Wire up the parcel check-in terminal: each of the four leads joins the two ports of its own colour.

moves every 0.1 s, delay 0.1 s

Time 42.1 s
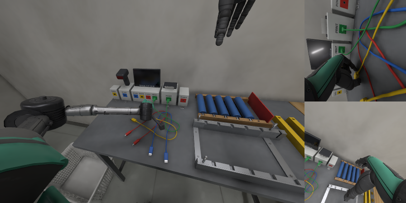C539 R548511337500600500543500590096t515488623i521606624m504606625r487607622l472604602e584504257 L479609361445577534447500415012t514472625i515433626m506456574r490460566l479461560e411549308 E526530

L499502499t500495500i501509499
L498502499t501495500i502511499
Lt500495500i501511499
Lt500495500i501510499
Lt501494498i502511497
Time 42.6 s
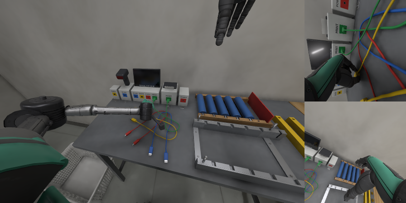C539 R548511337500600500543500590096t515488623i521606624m504606625r487607622l472604602e584504256 L479609361446577534447500415004t515466625i515438627m506456574r490460566l479461560e410549307 E526530

Lt502488496i503516494m500500497r500500497l500500498
Lt502483493i504521491l501500497
Li504520492m500500497r500500497
L498502499t502483494i504521493m500500497r500500497l501499497
L498501499m500500497r500500497
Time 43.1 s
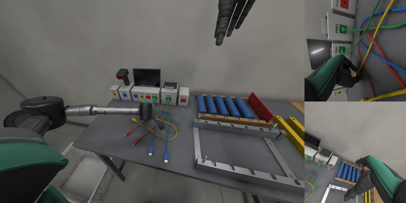C539 R548511337500600500543500590096t515488623i521606624m504606625r487607622l472604602e584504256 L479609361446577534447500415002t515465624i516439626m506456571r490460563l479461557e410549307 E526530

L497497499499502500500t501484495m500500497r500500497l500500498
L495491499499504500500i502522492m500500497r500500497l500500498
L492485500500509500500
L488482502500513500500t502487496i500515495m500500497r500499497l500499498
L478482504500518500500t502491498i501510497m500500497l500499498
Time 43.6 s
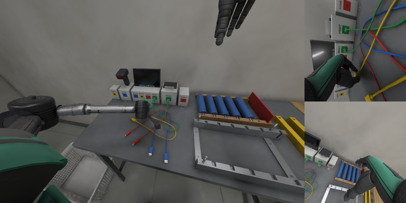C539 R548511337500600500543500590096t515488623i521606624m504606625r487607622l472604602e584504256 L476605361449577539440500420002t514466625i515441627m506456567r490460559l479460553e406546305 E526530

L469483506500521500500t503490497i502511496
L460485508500522500500t502489497m500499498r499498499l500499499
L456488510500522500500t502486496i502512496
L452491512501522500500t501485495i502514495
L453495512501521500500t501484495i502516495
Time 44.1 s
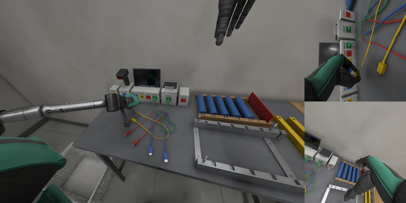C539 R548511337500600500543500590096t515488623i521606624m504606625r487607622l472604602e584504256 L459598366466576554415499447003t516466625i516440626m506455563r490458556l478458551e388536287 E526530

L460497511500517500500t501482494i503518494r500499499
L469498509500513499500t501481493i503519493
L475499508500511500500t501484495i503517494m500500499
L476500508500510500500t501490497i502511496
L478500507500509500500t501491498i502511497m500501500
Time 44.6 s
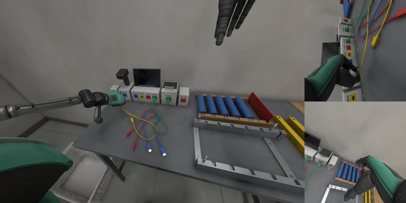C539 R548511337500600500543500590096t515488623i521606624m504606625r487607622l472604602e584504256 L442597371481576562404500471003t516466625i515440627m506455563r490457556l478458551e381528273 E526530

L479500508501509500500t500490497r500500501
L480501508501509500500m500500501
L480501508500509500500m500500501r500501501
L481501507500509500500
L482501506500510500500
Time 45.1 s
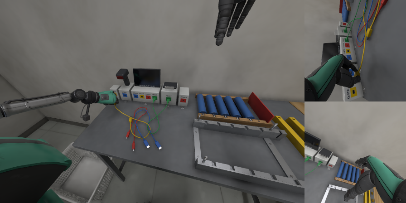C539 R548511337500600500543500590096t515488623i521606624m504606625r487607622l472604602e584504256 L432597375491576564401500486003t516466625i516440627m506455564r490457557l478458551e380528272 E526530

L477502509500513500500
L470503514500518500500
L470503517501519500500t500491497l501500501
L478503515501517499500
L486503514501513500500
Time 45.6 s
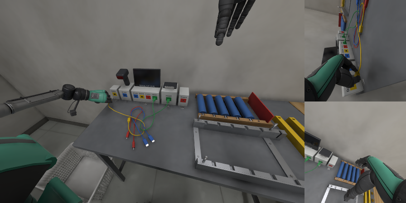C539 R548511337500600500543500590096t515488623i521606624m504606625r487607622l472604602e584504256 L419599381509576565401501513003t516466625i516440627m506455564r490458557l478458552e382533277 E526530

L491502513501509500500
L496501512
L499501510
L501501506500500501500
hold
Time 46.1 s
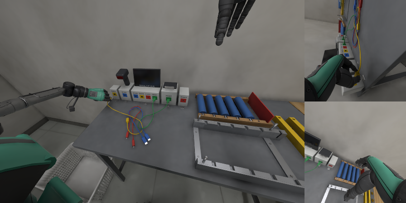C539 R548511337500600500543500590096t515488623i521606624m504606625r487607622l472604602e584504256 L417600387516575564403501523003t516466624i516440627m506455564r490458557l479458552e387536286 E526530

L500499500
hold
hold
L500500500
hold
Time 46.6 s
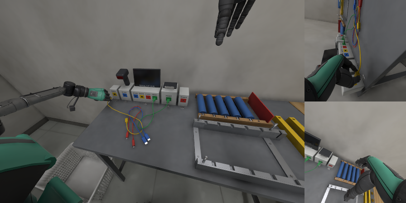C539 R548511337500600500543500590096t515488623i521606624m504606625r487607622l472604602e584504256 L417600388516575564403501523003t516466624i516440627m506455564r490458557l479458552e388536287 E526530

hold
hold
hold
hold
hold
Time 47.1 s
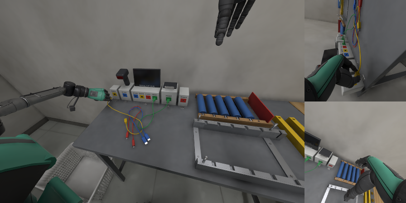C539 R548511337500600500543500590096t515488623i521606624m504606625r487607622l472604602e584504256 L417600388516575564403501523003t516466624i516440627m506455564r490458557l479458552e388536287 E526530

L501499501500502500500
L502499503500504500500
L504498508500505500500
L506498512500505500500
L506498512
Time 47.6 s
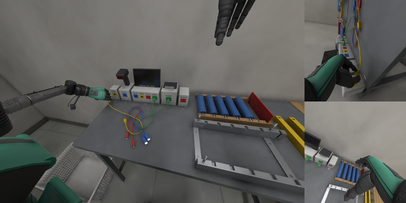C539 R548511337500600500543500590096t515488623i521606624m504606625r487607622l472604602e584504256 L418599390519575563404501529003t516466624i516440627m506455564r490458557l479458552e390536289 E526530

L504499510
L502500507
L502500506
L502499506
L501499506
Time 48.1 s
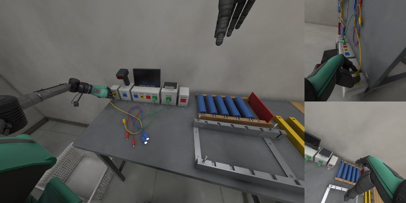C539 R548511337500600500543500590096t515488623i521606624m504606625r487607622l472604602e584504256 L420599394520575563405501530003t516466624i516440627m506455564r490458557l479458552e394538295 E526530

L501499505
L501500503
L500499502
L500499502501500500500
Lt500490497i502514495e500504500
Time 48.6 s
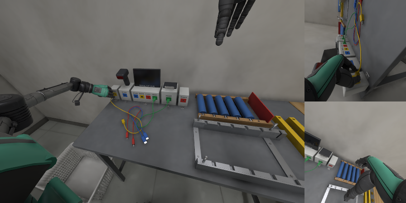C539 R548511337500600500543500590096t515488623i521606624m504606625r487607622l472604602e584504256 L420599396520575563405501530003t516466624i516440627m506455564r490458557l479458552e396539297 E526530

Lt499488497i502515495r500499499l500500499
Lt499486496i502517494m500500499
Lt500484495i503518494
Lt500483494i503519493
L501500501t501474489i505527488
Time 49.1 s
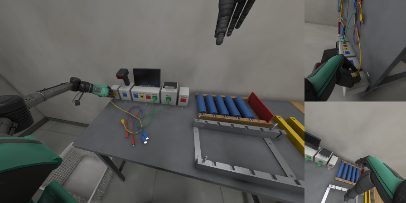C539 R548511337500600500543500590096t515488623i521606624m504606625r487607622l472604602e584504256 L420599396520575563405500530002t516466625i516440627m507455563r490457556l478458551e396539297 E526530

Lt502465483i507537481
L501501500t503465483i508537480
L502502500
L503502500
L503501501t502469485i507535482r500500499
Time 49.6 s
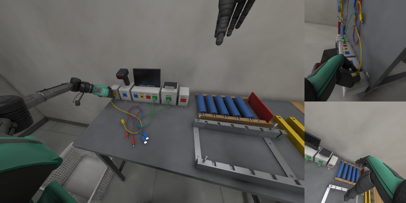C539 R548511337500600500543500590096t515488623i521606624m504606625r487607622l472604602e584504256 L421599396520575563405500530001t517465624i515441626m507455563r490457556l478458551e396539297 E526530

Lt502466483i508537480
L501500502
L500499503e503506502
L499498504t501466483
L499499504
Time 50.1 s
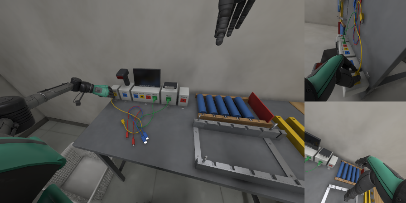C539 R548511337500600500543500590096t515488623i521606624m504606625r487607622l472604602e584504257 L421599397520575563405500530001t517464624i515440626m507455563r490457556l478458551e396540297 E526530

L500499505
hold
L500500504
hold
hold
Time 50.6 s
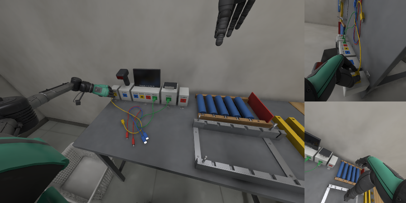C539 R548511337500600500543500590096t515488623i521606624m504606625r487607622l472604602e584504257 L420599398521575563405501531001t517464624i515440627m507455563r490457556l478458551e397541298 E526530

hold
L500500504
L500500506
L500500508
L500500509t500467484i508538479
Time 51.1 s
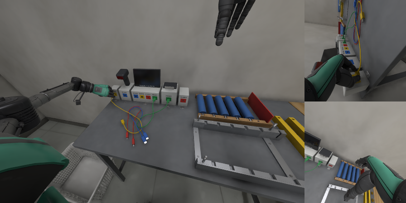C539 R548511337500600500543500590096t515488623i521606624m504606625r487607622l472604602e584504257 L420599398521575563405501531001t517464624i515440627m507455563r490457556l478458551e398542299 E526530

L501500510e508507507
L501500511e508508506
L501502511t503466483
L501501511
hold
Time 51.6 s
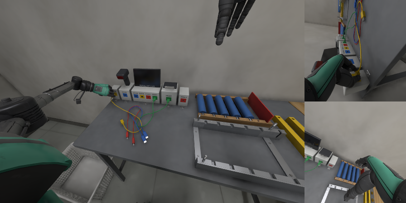C539 R548511337500600500543500590096t515488623i521606624m504606625r487607622l472604602e584504257 L420599400521575562405501531001t518464624i516440627m507455563r490457556l478458551e400544301 E526530

L501501510
hold
hold
hold
L501501504
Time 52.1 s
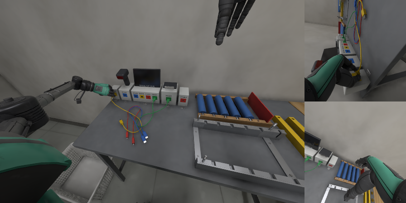C539 R548511337500600500543500590096t515488623i521606624m504606625r487607622l472604602e584504257 L420599400521575563405501531001t518464624i516440627m507455563r490457556l478458551e400544302 E526530

L502501500
L502501498
L502501496
hold
L501500497
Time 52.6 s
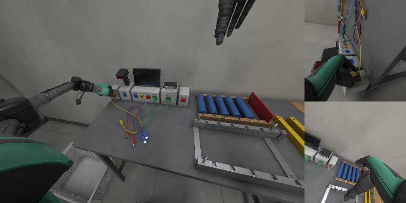C539 R548511337500600500543500590096t515488623i521606624m504606625r487607622l472604602e584504256 L421599398520575564405500530001t516464624i515440626m507456563r490457556l478458551e398543298 E526530

L501500497
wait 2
Lt503473489i506529487
L501500498t501490497i502510497
Lt500501500i500499500
L501498497t500501500i500499500
L503491491t500501500i500498500
L508482485499499500500t501501499
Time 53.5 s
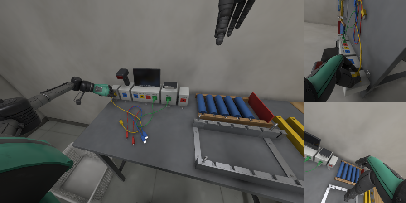C539 R548511337500600500543500590096t515488623i521606624m504606625r487607622l472604602e584504256 L421599398520575563405500530005t516468625i515439627m507456563r490457556l478458551e397543298 E526530

L519475477499498500500t500503499i499494499m500500502r500501501l500501501
L531473472t499508499i499491499m500502504r500501502l501502503
L538475471500499500500t499508500m500501507r500502506l500502505
L542479473499499500500m500500504r500501504l500501503
L545482475499499500500m500500503r500503504l500500502
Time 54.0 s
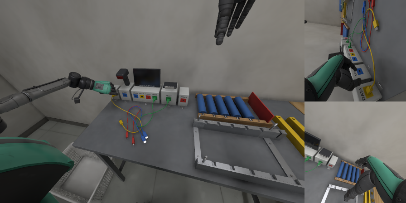C539 R548511337500600500543500590096t515488623i521606624m504606625r487607622l472604602e584504257 L432588387518575563404500528016t515475624i515431626m507457567r490459559l479460554e387534286 E526530

L546483476499499500500m500500502r500502503l501500502
L547485476500499500500r500501503
L547486476500499500500m500500502
L547487477m500500502r500499501l500500502
L548487477499499499500m500500502r500499501
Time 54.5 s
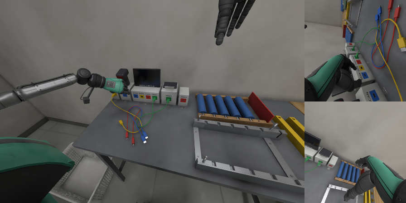C539 R548511337500600500543500590096t515488623i521606624m504606625r487607622l472604602e584504256 L455580375516576563403499525019t515477624i515429626m507457571r490461564l479461557e384530281 E526530

L548489477499499499500m500500502r500499501l500500502
L548489478499499500500r500500502
L549489478499498500500m499499502r500500501
L548490479
L545491480
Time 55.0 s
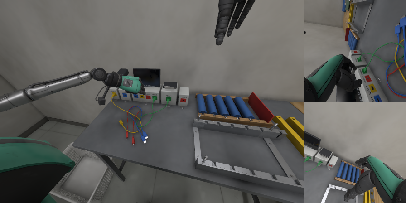C539 R548511337500600500543500590096t515488623i521606624m504606625r487607622l472604602e584504256 L480574363514576563403500523019t515477624i515429626m507457573r490460566l479461559e387533286 E526530

L540492483500498500500i500501500
L531494487
L523495490499498499500e511504513
L512497494
L504499498500499500500
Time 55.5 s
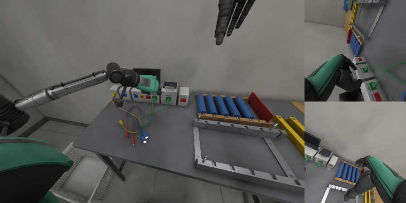C539 R548511337500600500543500590096t515488623i521606624m504606625r487607622l472604602e584504256 L498570355513577563402500520019t515477624i515429626m506456574r490460566l479461559e394538295 E526530

hold
hold
hold
hold
B500501503
B500505512
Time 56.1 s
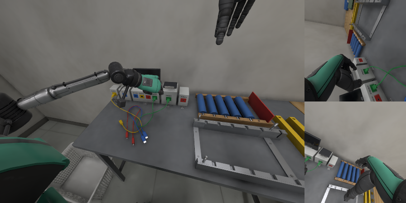C539 R548511337500600500543500590096t515488623i521606624m504606625r487607622l472604602e584504256 L499570355512577563402500519019t515477624i515429626m506456574r490460566l479461559e394538296 E526530

B500511525
B499518539
B498523552
B498527563
B498531571
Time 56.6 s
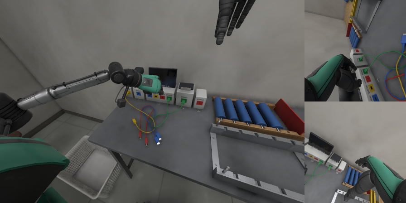C539 R548511337500600500543500590096t515488623i521606624m504606625r487607622l472604602e586504253 L499570355512577563402500519019t515477624i515429626m506456574r490460566l479461559e397538297 E526530

B497533576
B496534579
B496534580
B497534578
B498532573
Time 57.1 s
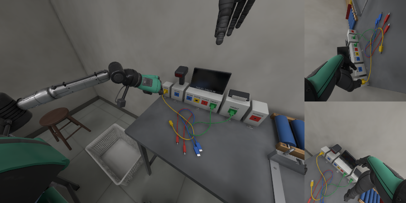C539 R548511337500600500543500590096t515488623i521606624m504606625r487607622l472604602e587504253 L499570355512577563402500519019t515477624i515429626m506456574r490460566l479461559e399538297 E526530

B498529566
B498525557
B499520546
B499514533
B500508519
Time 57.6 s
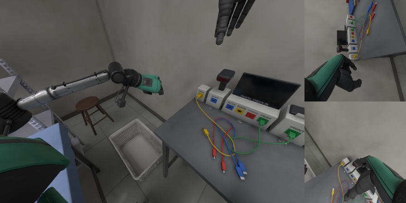C539 R548511337501600500543500590096t515488623i521606624m504606625r487607622l472604602e586504255 L499570355512577563402500519019t515477624i515429626m506456574r490460566l479461559e397538296 E526530

hold
hold
hold
hold
hold
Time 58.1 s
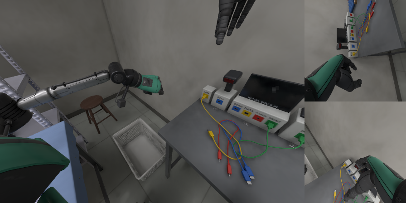C539 R548511337500600500543500590096t515488623i521606624m504606625r487607622l472604602e584504256 L499570355512577563402500519019t515477624i515429626m506456574r490460566l479461559e394538296 E526530

hold
hold
hold
E499500
E486500
